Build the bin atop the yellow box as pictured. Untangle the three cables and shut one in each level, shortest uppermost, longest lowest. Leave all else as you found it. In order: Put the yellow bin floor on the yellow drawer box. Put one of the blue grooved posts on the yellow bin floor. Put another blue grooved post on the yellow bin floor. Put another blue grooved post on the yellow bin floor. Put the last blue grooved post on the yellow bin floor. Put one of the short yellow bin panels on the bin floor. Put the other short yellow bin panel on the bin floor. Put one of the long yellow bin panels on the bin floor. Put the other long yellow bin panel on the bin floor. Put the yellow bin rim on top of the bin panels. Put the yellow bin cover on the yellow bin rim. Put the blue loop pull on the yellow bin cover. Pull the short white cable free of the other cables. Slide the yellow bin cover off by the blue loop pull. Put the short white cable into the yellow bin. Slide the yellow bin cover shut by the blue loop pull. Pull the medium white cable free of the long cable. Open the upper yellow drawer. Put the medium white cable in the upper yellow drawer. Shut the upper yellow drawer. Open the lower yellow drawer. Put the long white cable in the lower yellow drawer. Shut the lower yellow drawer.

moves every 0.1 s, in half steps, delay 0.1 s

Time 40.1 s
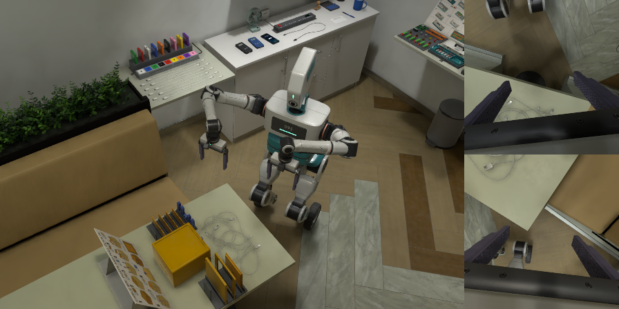C546 R482929641500600500413500550128e476873715 L567921601500600500587500450128e641866611

hold
R500494500 L500494500
R500482500e500482500 L500482500e500482500
R500466500e500464500 L500466500e500464500
R500452500e500456500 L500452500e500456500
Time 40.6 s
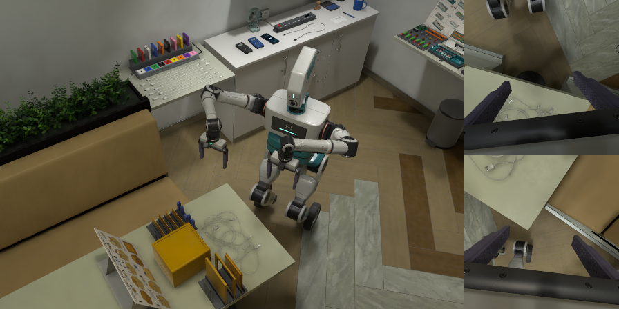C546 R482926641500600500413500550128e476872715 L567918601500600500587500450128e641865611

R500448500e501456499 L500448500e499456501
R500454500e501456499 L500454500e499456501
R500458500e500458500 L500458500e500458500
R500460500e500458500 L500460500e500458500
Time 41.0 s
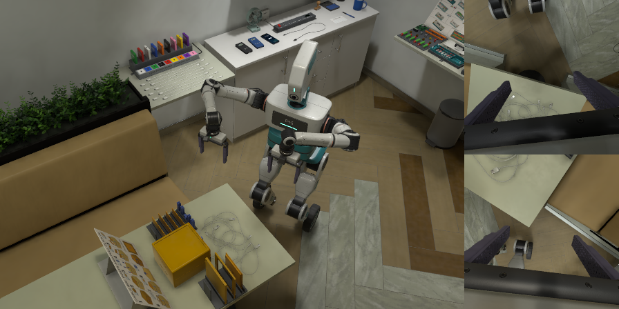C546 R482915641500600500413500550128e476862715 L567907601500600500587500450128e641855611

R500464500e499460501 L500464500e501460499
R500476500e499468501 L500476500e503468497
hold
hold
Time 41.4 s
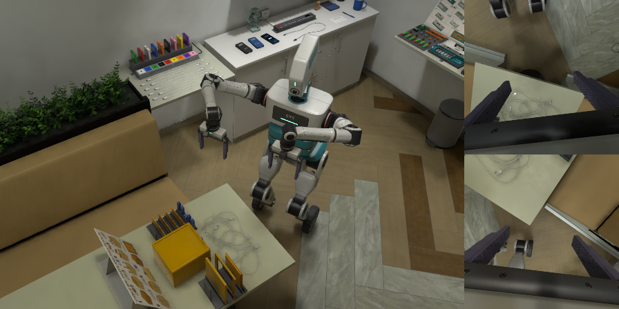C546 R482909641500600500413500550128e476853715 L567901601500600500587500450128e641847611

hold
hold
hold
B501500501
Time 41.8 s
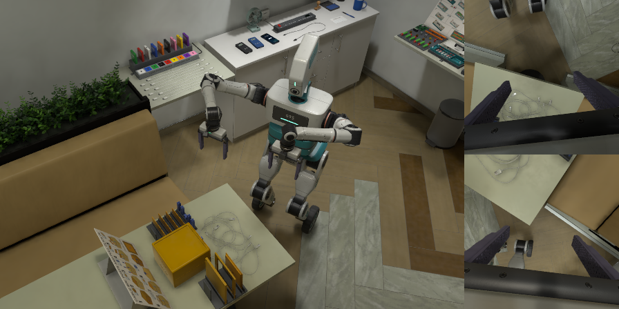C546 R482909641500600500413500550128e476853715 L567901601500600500587500450128e641846611

B506500507
B513500515
B521500525
R500502497 L500502497 B528501534
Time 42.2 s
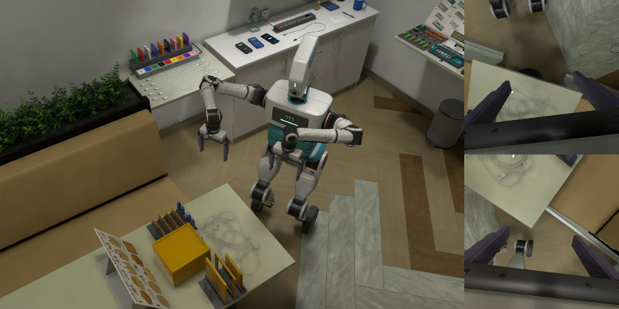C546 R482909634500600500412500547128e474853710 L569901597500600500588500453128e642846609

B535502542
R503500497 L503502497 B542502549
B548502557
R500502497 B553503563
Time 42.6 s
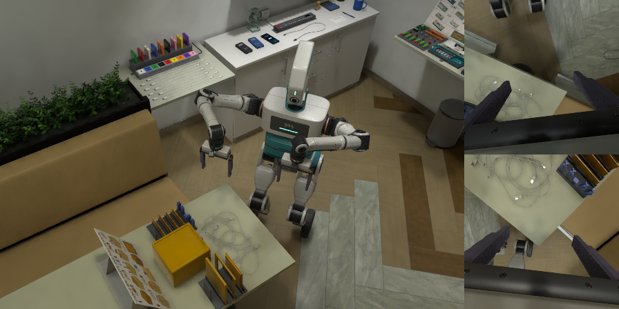C546 R489909599500600500406500533128e469853671 L581901577500600500595500468128e651846600

B558504568
R501500499 B562504573
L501500499 B564504577
R501500499 B566505579
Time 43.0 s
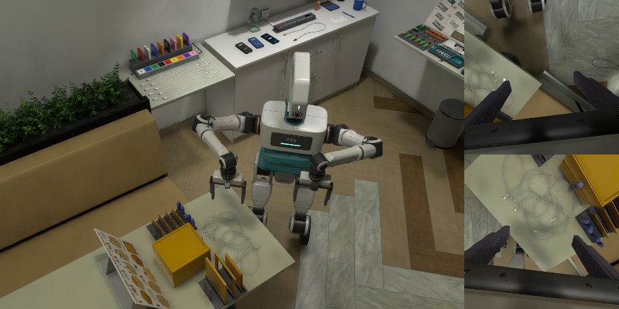C546 R504909559500600500401500514128e470853632 L598901554500600500599500486128e661846592

B568505581
B568505582
B567505581
B566505579
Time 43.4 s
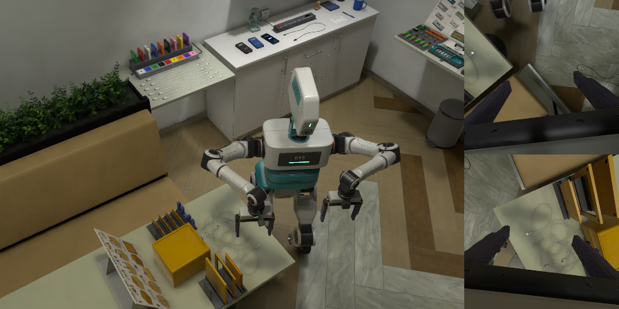C546 R534909513500600500401500490128e483853576 L626901531500600500599500511128e678846583

R501498501 B564505576
B561505573
B558504568
B553503563
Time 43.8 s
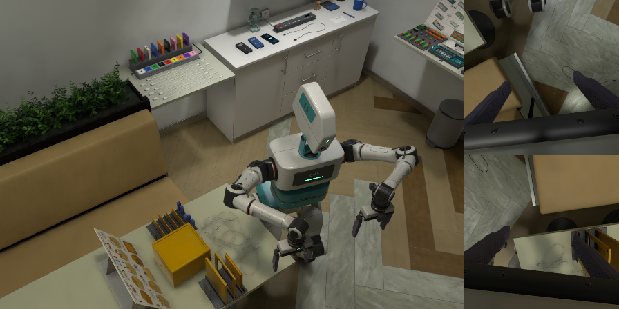C546 R571909478500600500405500467128e508853527 L657901517500600500594500533128e696847579

B547502556
B541502549
B535501542
R497500500 B528501534
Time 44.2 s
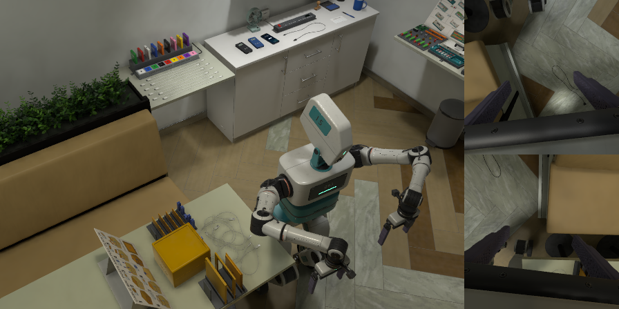C546 R603909458500600500412500452128e534853494 L681901511500600500588500548128e710847579

L497498500 B521500525
B513500515
R496498501 B505500506
L497500500 B501500499
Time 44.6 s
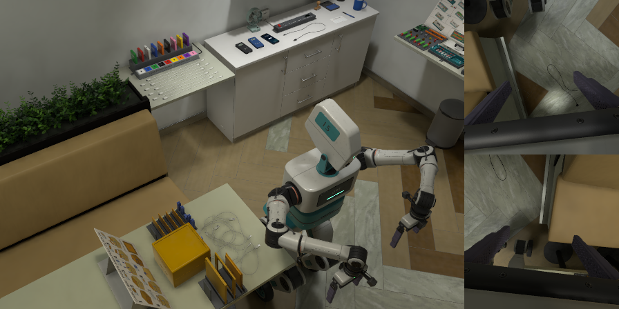C546 R616909452500600500416500447128e547853481 L690901509500600500584500554128e716846579

B499500493
B500500487
L500500500 B500500481
B501500476
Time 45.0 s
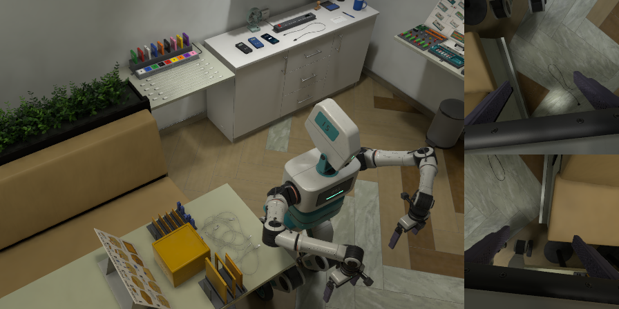C546 R612909452500600500414500449128e545853482 L688901507500600500586500551128e716846577

B500500471
L499500499 B500500466
R499500501 B500500461
B500500456
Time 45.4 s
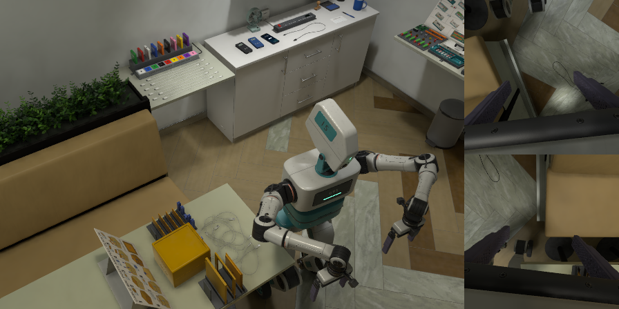C546 R596909452500600500409500459128e532853490 L678901498500600500591500542128e713846563

R499500499 B500500451
B500500446
B500500442
R499500501 B500500438
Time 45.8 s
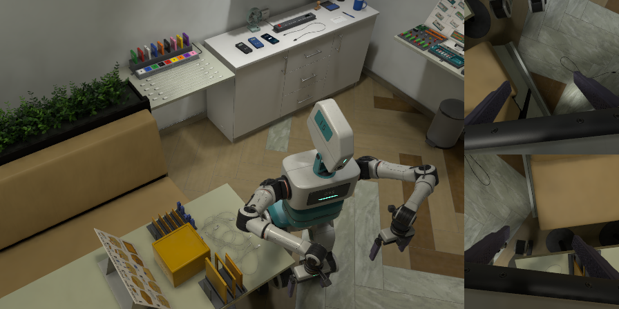C546 R576909454500600500404500472128e521853499 L664901489500600500596500529128e709846551

B500500434
B500500431
B500500428
B500500425
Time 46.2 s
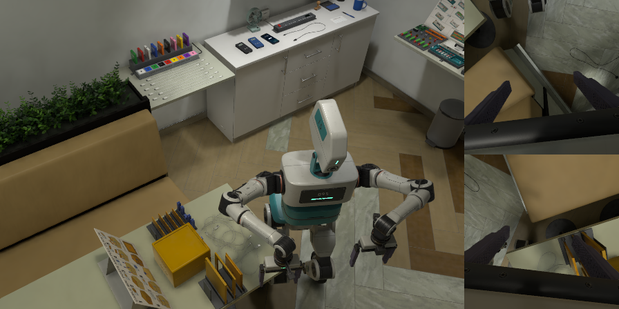C546 R549909462500600500400500492128e503853517 L642901479500600500600500509128e698846531

L497500500 B500500422
B500500420
B500500418
B500500417
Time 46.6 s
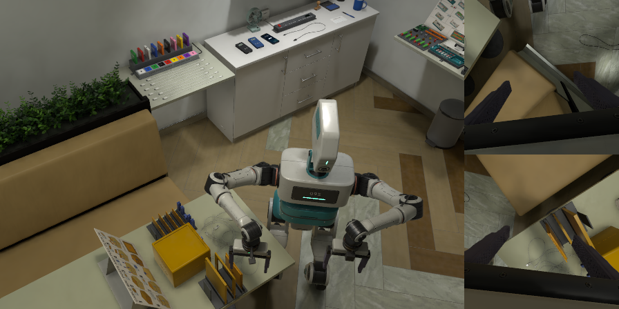C546 R519909479500600500401500515128e489853542 L613901473500600500599500485128e681846510

B500500416
R499500501 B500500415
B500500414
B500500414
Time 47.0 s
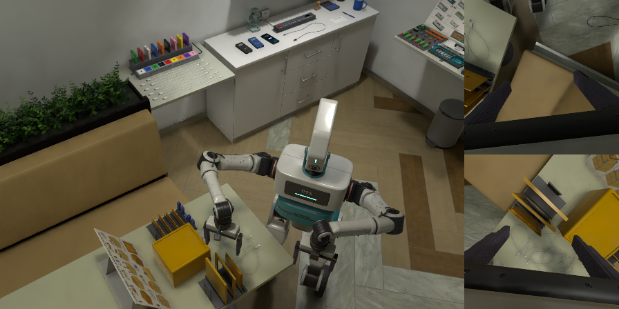C546 R493909504500600500408500540128e479853573 L582901474500600500592500460128e658846493

B500500414
B500500415
B500500416
B500500418
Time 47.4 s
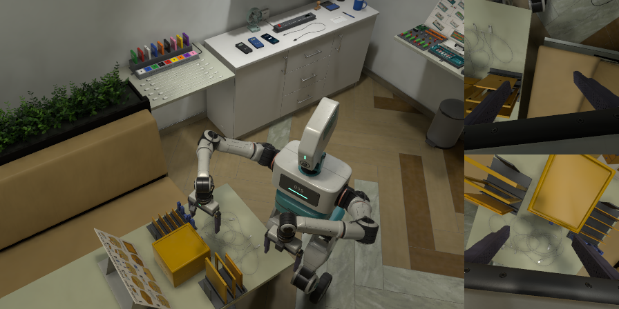C546 R474909535500600500422500562128e479853606 L552901483500600500578500438128e630846482

B500500420
B500500421
B500500423
B500500427
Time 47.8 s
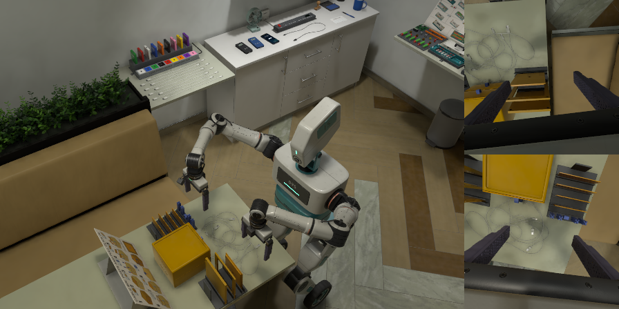C546 R464909568500600500439500580128e486853636 L527901499500600500561500421128e602846479

B500500430
R500500497 L501500499 B500500433
B500500437
B500500441
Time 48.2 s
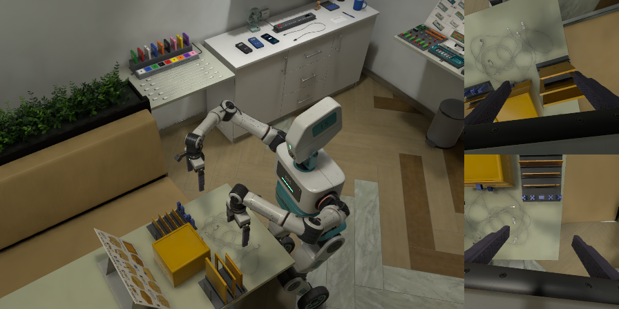C546 R462909598500600500457500590128e498853660 L510901517500600500543500410128e578846482

B500500445
B500500449
B500500453
B500500458
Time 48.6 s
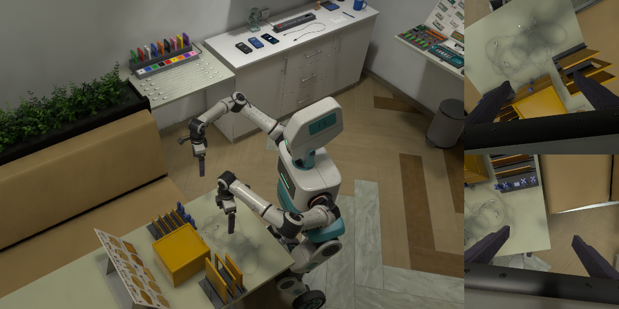C546 R465909621500600500473500596128e510853677 L498901533500600500527500404128e559846488

B500500464
L500500497 B500500469
R500500497 B500500474
B500500479
